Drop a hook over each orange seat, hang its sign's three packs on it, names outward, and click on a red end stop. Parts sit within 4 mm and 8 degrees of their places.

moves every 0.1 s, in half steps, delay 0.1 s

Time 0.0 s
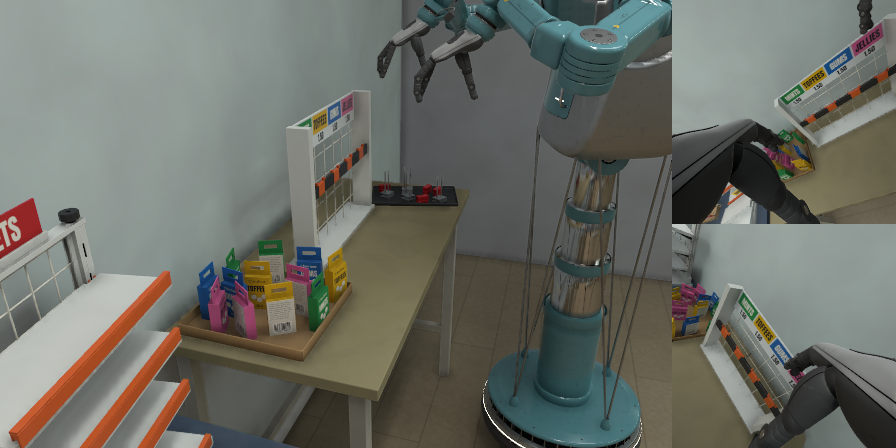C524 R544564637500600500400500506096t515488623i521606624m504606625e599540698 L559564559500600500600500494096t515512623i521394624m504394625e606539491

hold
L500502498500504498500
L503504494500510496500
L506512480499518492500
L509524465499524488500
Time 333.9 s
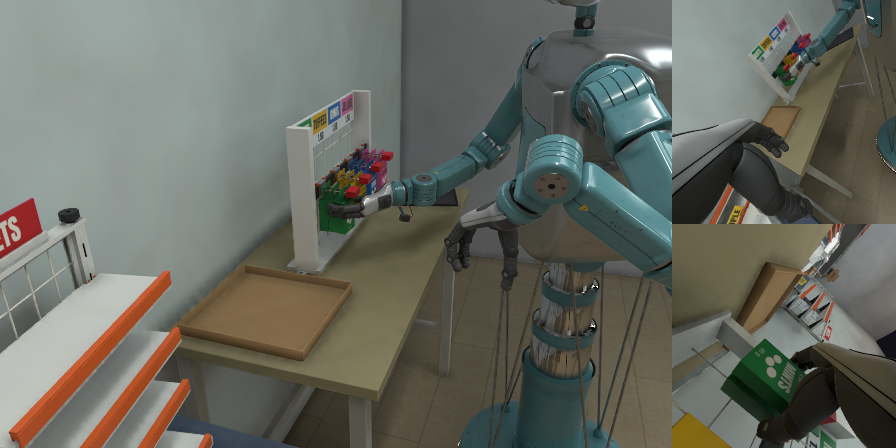C524 R497636584408503538462500408062t515507624i524585626m507584626e604618635 L555610443500600500564500423070t515496625i524411626m507410626e627600422

Rt500504500i500495500m500495500
Rt500504500i500495500m500499500
Rt501500500i499500500
Rt501504500i499499500m500497499
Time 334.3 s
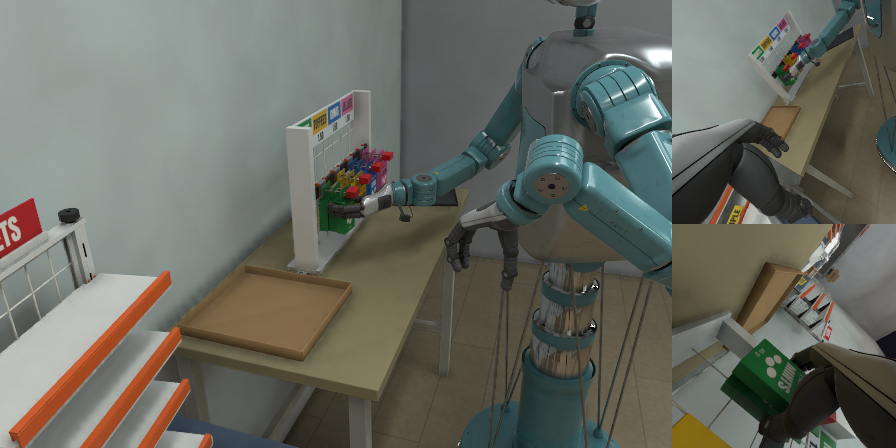C524 R497636584408503538462500408055t515510624i524580626m507580626e604618635 L555610443500600500564500423070t515496625i524411626m507410626e627600422

Rt501505500i500498500m500496499
hold
Rt500505500i500497500
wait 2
R500500498
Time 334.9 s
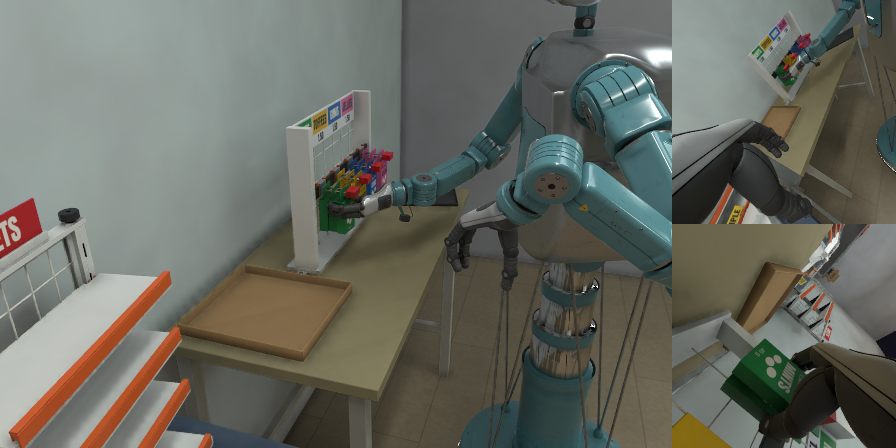C524 R497636584408503538462500408054t515511625i524580626m507580625e604618635 L555610443500600500564500423070t515496625i524411626m507410626e627600422

R498500496
R498500496
R498500496
hold
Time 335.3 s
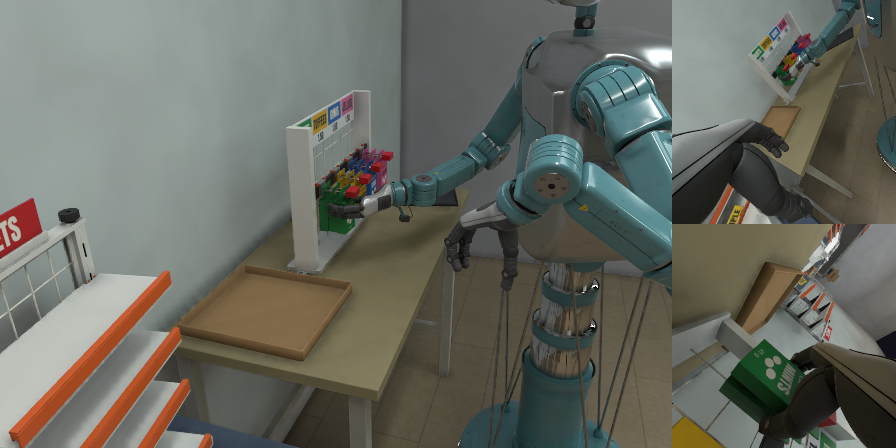C524 R497636583408503538462500408054t515510625i524580626m507580625e604618634 L555610443500600500564500423070t515496625i524411626m507410626e627600422

R500500498
hold
hold
hold
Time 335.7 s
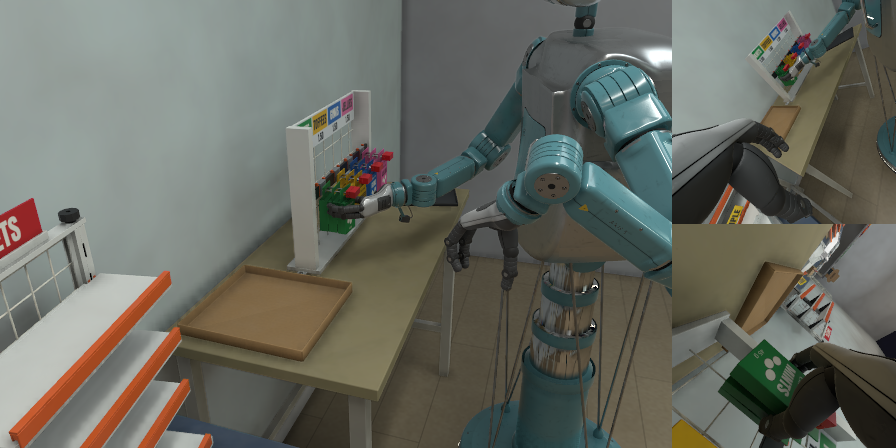C524 R497636583408503538462500408054t515510625i524580626m507580625e604618634 L555610443500600500564500423070t515496625i524411626m507410626e627600422

Rt500502500i500499500m500499500
Rt500499500i500501500m500501500
hold
Rt500498500i500502500m500502500
Rt500498500i500503500m500503500
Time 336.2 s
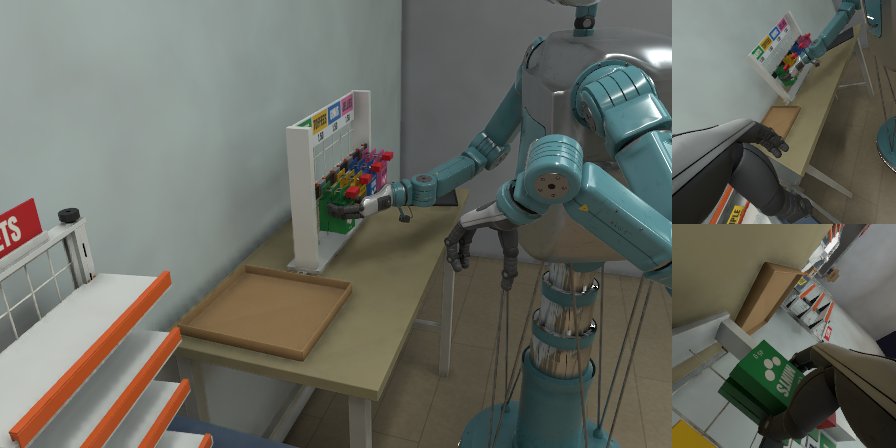C524 R497636583408503538462500408057t515509625i524581626m507581625e604618634 L555610443500600500564500423070t515496625i524411626m507410626e627600422

Rt500495500i500505500m500505500
Rt500493500i500509500m500509500
Rt500495500
hold
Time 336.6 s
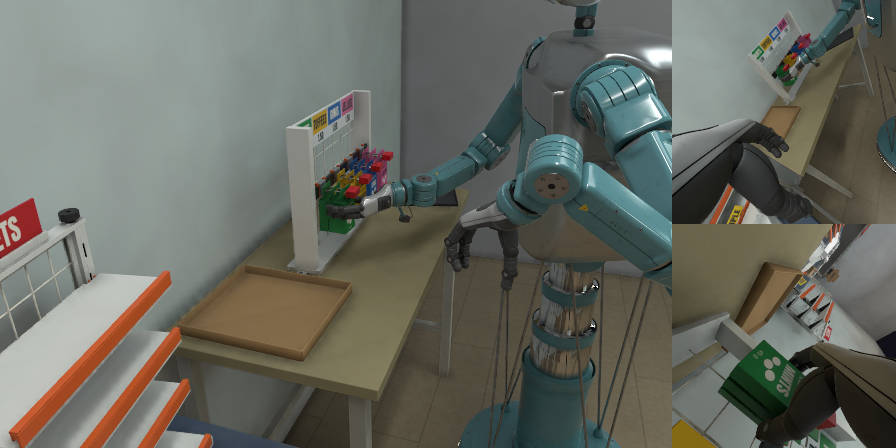C524 R497636583408503538462500408069t515504625i524588626m507588626e604618634 L555610443500600500564500423070t515496625i524411626m507410626e627600422

hold
hold
R515500493
R531500489
R541500486
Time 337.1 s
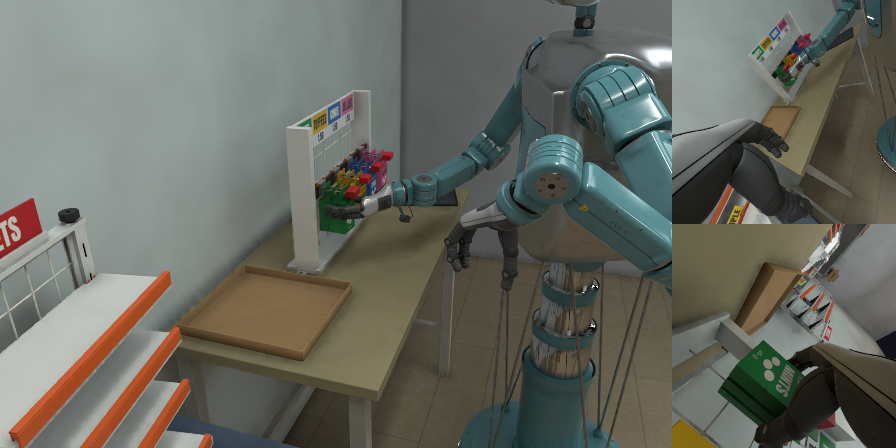C524 R498636582408503538462500408073t515502625i524591626m507591625e604618634 L555610443500600500564500423070t515496625i524411626m507410626e627600422

R546498484
R546500482
R546500482
R552500484e528502506
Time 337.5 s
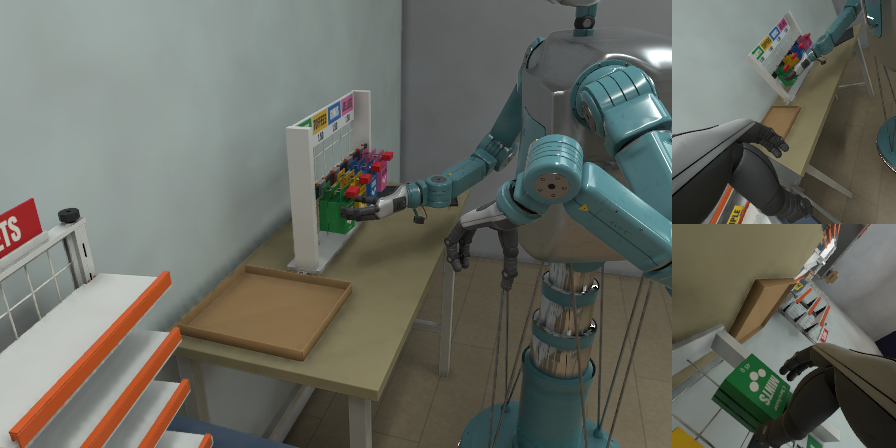C524 R507636579408503538462500408074t515502625i524591626m507591625e610620635 L555610443500600500564500423070t515496625i524411626m507410626e627600422

R560500485e531502509
R565500486
R567500486
R559500487
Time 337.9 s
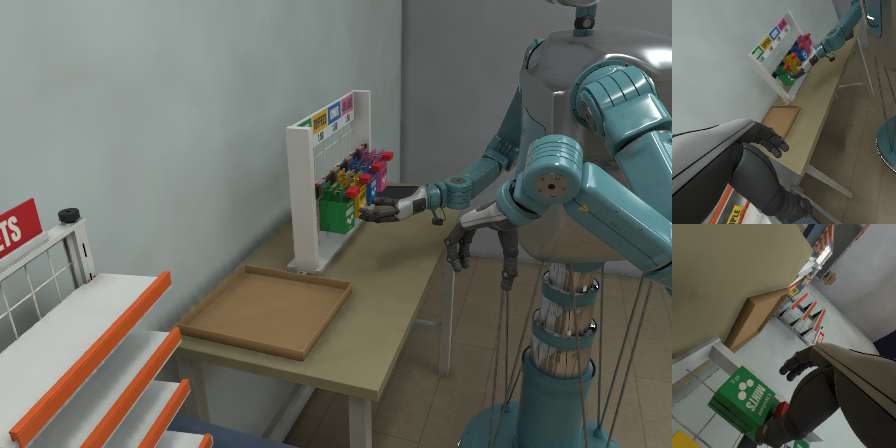C524 R520636576408503538462500408074t515502625i524591626m507591625e617620636 L555610443500600500564500423070t515496625i524411626m507410626e627601422

R547500488
R525500494
R508500499
hold
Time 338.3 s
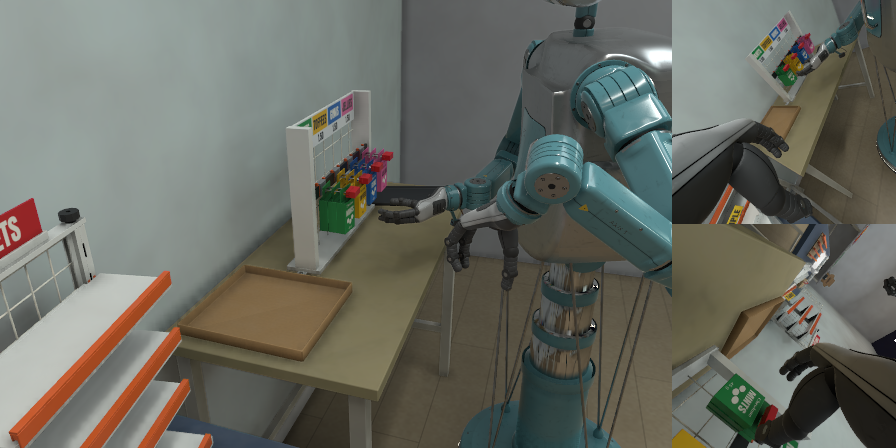C524 R530636573408503538462500408074t515502625i524591626m507591625e624621636 L555610443500600500564500423070t515496625i524411626m507410626e627600422

hold
hold
hold
hold
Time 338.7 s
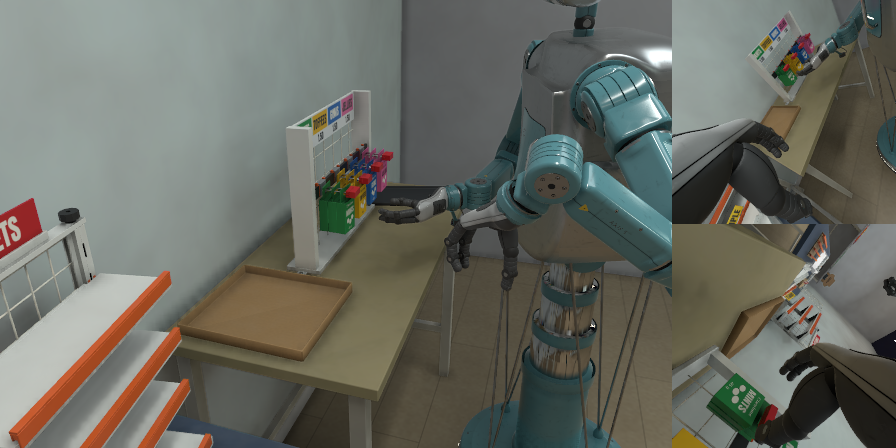C524 R530636574408503538462500408074t515502625i524591626m507591625e624621636 L555610443500600500564500423070t515496625i524411626m507410626e627600422

hold
hold
hold
hold
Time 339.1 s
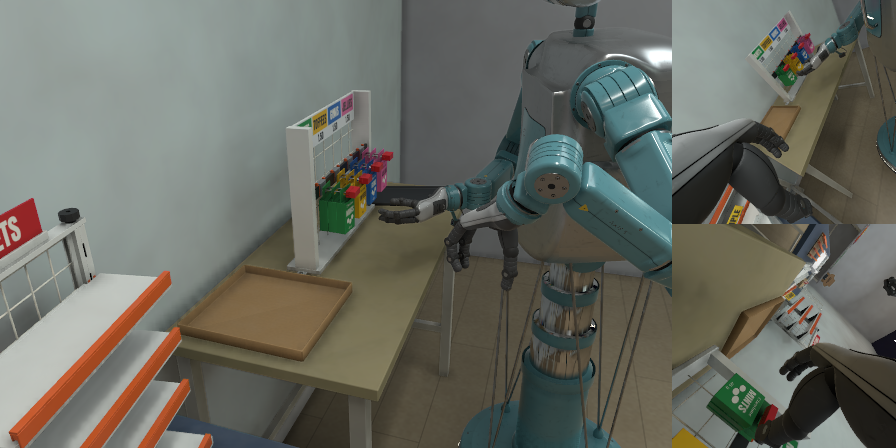C524 R530636574408503538462500408074t515502625i524591626m507591625e624621636 L555610443500600500564500423070t515496625i524411626m507410626e627600422

done
